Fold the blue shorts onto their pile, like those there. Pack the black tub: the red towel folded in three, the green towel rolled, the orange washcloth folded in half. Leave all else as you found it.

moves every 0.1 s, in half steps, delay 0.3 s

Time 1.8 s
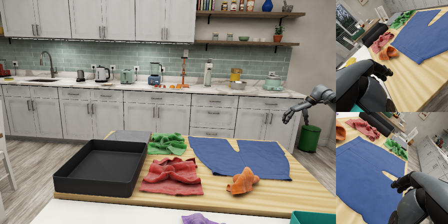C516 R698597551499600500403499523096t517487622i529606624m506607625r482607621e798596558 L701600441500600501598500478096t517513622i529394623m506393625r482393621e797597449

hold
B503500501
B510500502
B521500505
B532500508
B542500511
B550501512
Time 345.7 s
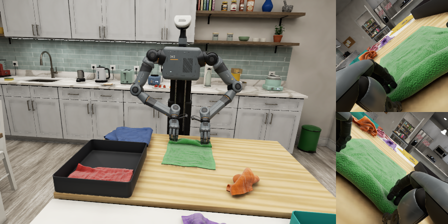C516 R519646585498597477493477403024t517529623i526569624m506569624r486567621e443577656 L564647579498597476507524597028t517475624i526431625m506431624r485431621e634565657

Rt501507499i500494499m500497500r500497500 Lt501485496i499508498m500504499r500504500
R500502500t499500500i500498499m500501500r500499500 Lt500492498i500505499r500503500
R500504500t500497501i500499500m500499501r500503500 Lt500499500i500502500m500502500
Ri500501501 Lt500502501i500501500r500503500
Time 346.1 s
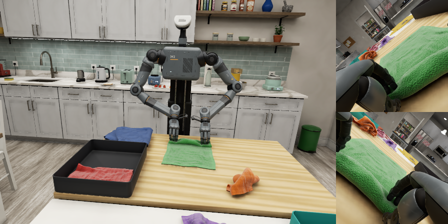C516 R519646585498597477493477403022t517530623i525567625m506568624r486565621e443577656 L564648578498597476507524597014t518464622i525436624m506433624r486436621e634565657

Rr500502500 L500504500t500503501
R500502500500500500500t500499500 Li500500501
R500504500m500499500 L500504500500500500500t500502500
Rt500501500i500498500m500497500r500498500 Lt500502500i500499500
R498504499500500500500 Lt500502501i500499500r500500499
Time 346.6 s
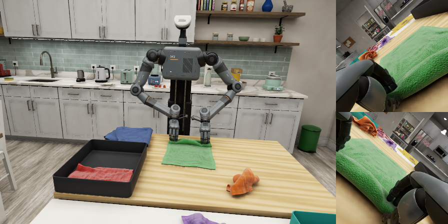C516 R519646585498597476493476403024t517527624i525567625m506568625r486567621e443577656 L564648578498597476507524597014t517466622i525436624m506435624r486438622e633565657

R499504497t500503500i500496500m500496500r500498500 L498504499i500500501m500501500r500499499
Rt500503499i500497499m500498499r501493500 Lt500499500i500501500m500500501r500502500
Rt500509498i500494498m500497499r501493500 L501502498t501491498i500506499m500502500r500503500
Rt500502499i500497499m500499499r500497500 Lt501485496i499508498m500504499r500504500
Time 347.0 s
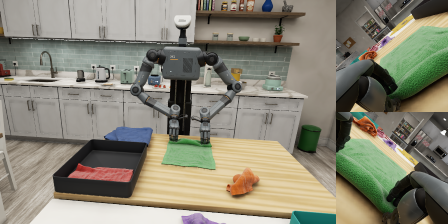C516 R519646585498597476493476403022t517528624i525566625m506566625r486566621e443577656 L564648578498597476507524597017t517469623i525436624m506435624r486438621e633565657

Rt500505499i500496499m500498500r500497500 L500504500t501489497i499507498
Rt501508498i499494499m500497499 Lt500494499i500505499r500503500
R500504500t501513496i499491498m500495499
Rt501513495i499491497 L500504500t500493498i499507498m500503500r500502500
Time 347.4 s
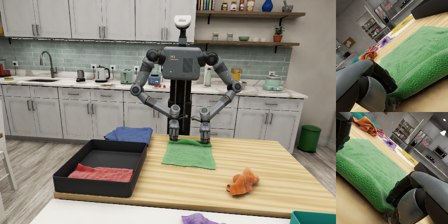C516 R519646585498597476493476403015t517532623i525563624m506564624r486560621e443577656 L564648578498597476507524597009t518463622i525439624m506437624r486440621e633565657

R498504499t501511496i499492497m500495498r500498500 Lt501490496i499508497m500504499r500503500
Lt501487495i499510497m500505499
R498506499 L501504498t501486495i499510497
Ri499493498m500496499
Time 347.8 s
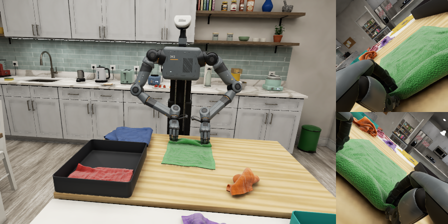C516 R519646585498597476493476403005t517539621i525559624m506563624r486558621e443577656 L564648578498597476507524597008t518463622i525439624m506438624r486442621e633565657

R499504497 L501504498
Ri499492498 Li499511496m500504499
Rt501510497m500495499r500499500 L499504497
hold
R498504499i499492497m500495499r500498500 Lr500501500
Rt502511496
Ri499491497
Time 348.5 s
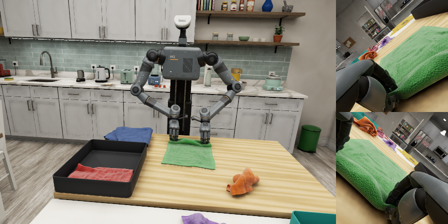C516 R519646584498597476493476403004t517539621i524558624m506561624r487556621e443577656 L564647577498597476507524597006t518462622i525440625m506440624r487444621e633565657

Rm500495498 L500504500
hold
Lt501486495
Rt501512496r500499500
R498504499 L500502500
R498498496504500500500 L501496498505500499500
R498492496510500499500 L500490496510500499500
R498486492514500499500i499491497m500495499 L500484493514500499500
R499480490516500500500r500499500 L500480493517500498500
R499480490519500499500t502512496i499491497 L501480491517500498500
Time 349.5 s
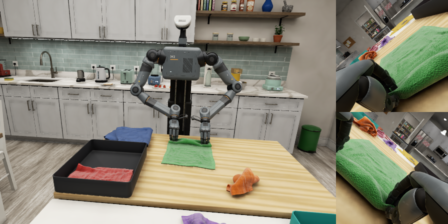C516 R519645584498597478493478403003t517539622i524557624m506560624r487555621e443577655 L564646577499598478507522597006t518462622i525440625m506440624r487444621e634565656

R498482487519502499500t502513495i499491497m500495498r500499500 L499482490517500498500r500501500
R499484486519500499500 L501484487518500497500
R499484486517500498500r500499500 L499486486520500498500
R497488485517500498500 L497488485519500499500
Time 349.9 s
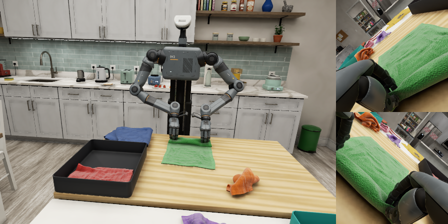C516 R518642583499600490493490401002t517539622i524557624m506558624r487554621e442576653 L564643576499599490507510599005t518462622i525440624m506440624r487444621e636562651

R498490483517500498500i499491497 L498490483517500498500
R499492481519500499500t502514495 L498492483518500497500i499511497
R499494481519500499500 L499492481520500498500
R499494478517500498500i499491497r500499500 L499494481519498499500m500504499e495488460
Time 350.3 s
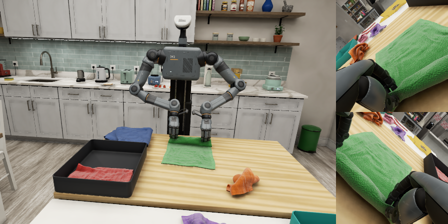C516 R518639580500600503493504400002t517539622i524556624m506558624r487553621e443575649 L564640573500600504508496600005t518462622i525440624m506440624r487445621e636560644

R496494479517500498500 L500494479517498498500t501485495e494488459
R497494477517500498500m500495499 L499494481518500497500i499511496r500501500
R499496478519500499500i499490497e510488467 L498494480517500498500t502484494
R497498477519500499500i499490496 L497498477519500499500
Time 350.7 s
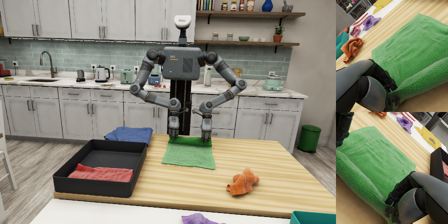C516 R518637576501599517493517402002t517539622i524556624m506557624r487552621e445574644 L564639570501599517507483598005t517463623i525441625m506441624r487445621e635558636

R498500476517500498500t502516494r500499500 L497500477519500499500m500504498
R498504476517500498500i499490496m500496498 L497502477517500498500
R498504476517500498500 L500504477517500498500m500504499
R498506476519500499500 L498506476519500499500
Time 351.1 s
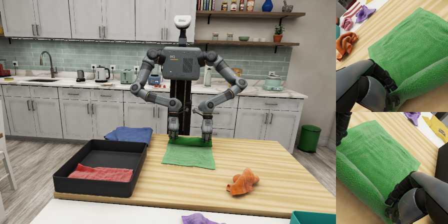C516 R518637573502596529493529404001t517538623i524555625m506556624r487552621e447573638 L563638566502596529507471596005t517463623i525441625m506442624r487446621e632557630

R498508476519500499500 L498508476517500498500
R498510476517500498500 L498510476517500498500t502483494r500501500
R497510477517500498500 L499510478517500498500
R497512482514500499500 L498508483517500498500
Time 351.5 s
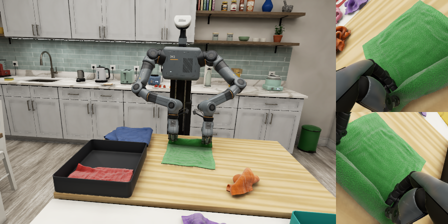C516 R517638567503590543494543410001t517538623i524555624m506556624r487551621e452570631 L563639561503590543507457590005t517463623i525442624m506442624r487446621e626556621

R497510485513500498500 L497508485514500499500i499511497
R498508487510502499500 L500508488510500499500
R500504493507500500500 L500506493505500499500i499511496
R500502496 L499502497503500499500t502482494i499512496m500504499r500501500
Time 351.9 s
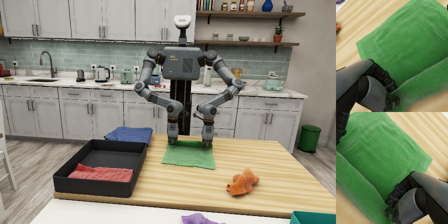C516 R517640563504584554494554416001t517538623i524555624m506556624r487551621e457568625 L562641558504584554507446584005t517463623i525442624m506442624r487447621e620556615

hold
Lt502482493m500504498
Lt502481493m500505498r500501500
R499500502
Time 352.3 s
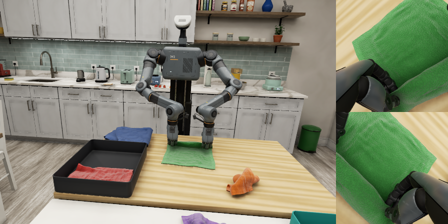C516 R517641562504582558494558419001t517538623i524555624m506556624r487551621e459567624 L562642556505582557506442582005t517463624i524442625m506443624r487447621e617557614

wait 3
R501500498497500501500t502515495i499491497 L501500498498500499500t502482494
R499502497496500500500t501508497i500496498m500499499r500504500 L501502498496498500500t501489496i499507497m500502499r500497500
R499502497493500500500t500499500i500503500m500503500r499507500 L501502498493498500500t500500499i500500499m500498500r499493500
R500500496490502501500t500496501i500504500m500503501r499507500 L502500497490500501500t500502500i500499500r499493500
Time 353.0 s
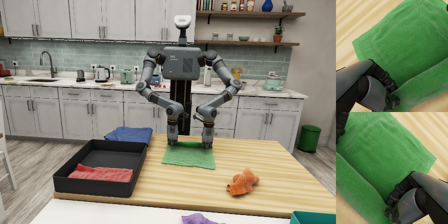C516 R517641562504582557494557418001t517538623i524555624m506556624r487551621e459568624 L562642556505582557506443582004t517463624i524442625m506443624r487448621e618557614

R500500496487502502500t500490501i501508500m500507501r499508499 L500500496487500502500t500507500i501494500m500493501r499492499
R500500496486500501500t500493501i500505500m500504500r500505500 L500502496486500501500t500504500i500497500m500496501r500496500
R499500495486500501500t500492500i501507500m500507500r499508500 L500502496483500502500t500509499i501492499m500493500r499492500
R499500495483500502500t500498500i500502500m500502500r500503500 L499500497483500502500t500502500i500499500m500499500r500497500e516498512
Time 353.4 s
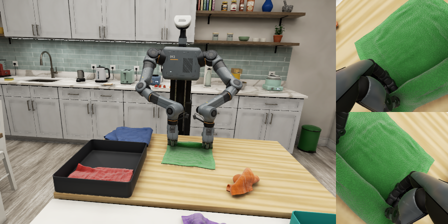C516 R517641561504585552493552415007t517536623i525559624m506559624r486558621e458568625 L562642555504585552506448585009t517466624i525440625m506441624r486442621e619557616

R500498496481500501500t500494500i501506500m500506500r499507500 L499498497483500502500t500506500i501495500m500495500r499493500
R500498496481500501500t500498500i500502500m500502500r500503500 L499496495481500501500t500502500i500498500m500497500r500496500
R499498495483500502500t500493500i501507500m500507500r499507500 L501498494481500501500t500507500i501493500m500493500r499492500
R501496494483500502500t500498500i500502500m500502500r500502500 L499498495483500502500t500501500i500498500m500498500r500498500
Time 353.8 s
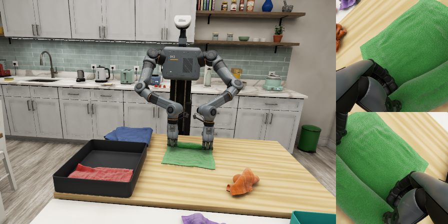C516 R517641559503591541493541409021t516528624i525565624m506565625r486565621e455570628 L562643554503591541506458591022t517473623i525434625m506435625r486435621e623557618

R500498496486500501500t500494500i500505500m500505500r500505500e490500506 L499498495487500502500t500505500i500495500m500495500r500495500
R499498497490500501500 L499498497490502501500
Rm500503500
L500500500497500501500
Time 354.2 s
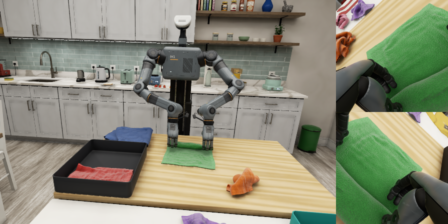C516 R517641557502596529492529405031t516523624i526571624m506571625r485571621e453570630 L562642552502596529506470595031t517477623i526429625m506429625r485429621e624558622

hold
hold
R500492500496500500500t500499500i500501500m500501500r500501500 L500490500497500501500t500501500i500499500m500499500r500499500
R500482500491500499500t500498500i500503500m500502500r500503500 L499480502493500500500t500502500i500498500m500498500r500498500
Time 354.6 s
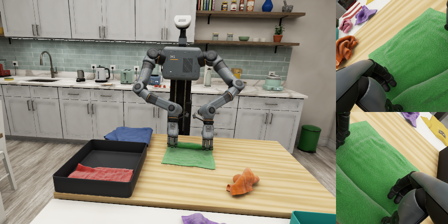C516 R516641557502596526492526404038t516519624i526574624m506574625r485574621e453570630 L562642552502597526507474596038t517480623i526426625m506426625r485425621e625558622

R500474504488498500500m500503500 L500474504488500500500t500503500i500497500m500497500r500498500
R500472507486498501500t501498500i500502500 L499472506486500501500
R501480510483500502500t501498500i500502500m500502500r500502500 L501480510484500500500t500502500r500498500
R504488514483500502500i500501500r500501500 L501488514484500500500i500499500
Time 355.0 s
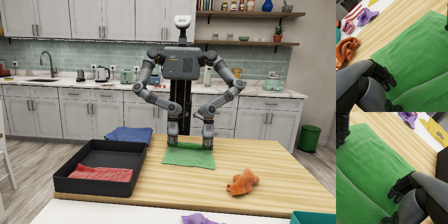C516 R516638557502598522493522403041t516518624i526575624m506575625r485576621e450571632 L562639552501597522507478597040t517481623i526425625m506425625r485424621e627558624

R502494517483500502500t500499500 L501494519485500503500r500499500
R501496522484500500500 L500496521485500503500
R501496526486500501500 L502496524484500500500
R502494529485500503500 L501496526484500500500
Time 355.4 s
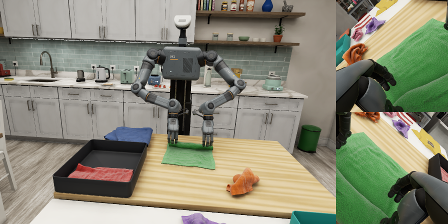C516 R517634559501600510493510401045t517516624i526577624m506578625r485577621e447572636 L562636554501599511507489599044t517483623i526423625m506423625r485422621e630558630

R503494530483500502500 L502496529485500503500
R504496533484500500500e486504524 L501496531485502503500
R502498532486500501500 L501498531486502501500
R500500528488500500500 L500500528487500502500
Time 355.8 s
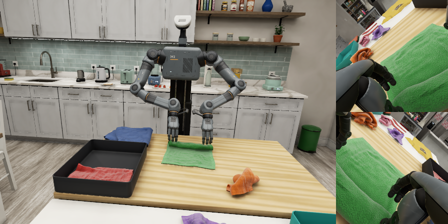C516 R517633564500600498493498400045t517516624i526577624m506578625r485577621e445574643 L563635558500600499507501600045t517484623i526423625m506423625r485422621e633560637

R501500522491500499500 L501500522490500501500
R503500515495500501500 L500498516493500500500e506498513
R502500508497500501500 L500500507
R501500503
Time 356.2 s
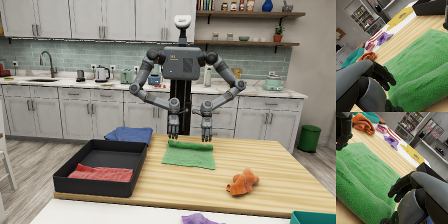C516 R517633570500599488493488401045t517516624i526577624m506578625r485577621e442574647 L563634564499599489507511599045t517484623i526423625m506423625r485422621e635561644

hold
hold
R499502502497500501500m500499500 L499500502497500501500
R499504502495500501500t500501500r500499500 L501502503493500500500t500499500i500501500m500501500r500501500
